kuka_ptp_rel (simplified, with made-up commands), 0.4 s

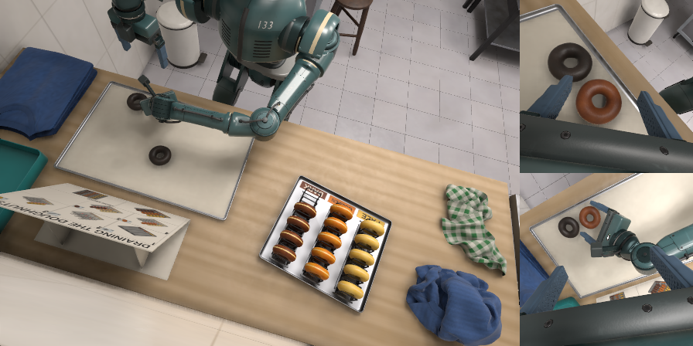R joints 140 42 -109 105 -51 97 -121, 377 -176 1107, 0 0 -100, 0 100 0, 110. L joints 74 -4 -85 71 113 -63 119, 351 -222 854, -44 -59 -68, -81 59 1, 86. Torso joints 307. Base. Camera 821 337 1738, -40 -11 -91, -45 89 9

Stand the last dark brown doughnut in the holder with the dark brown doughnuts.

L: PTP_REL {A1 -1.35, A2 -0.90, A3 -0.51, A4 -1.75, A5 -0.57, A6 0.42, A7 -1.38}
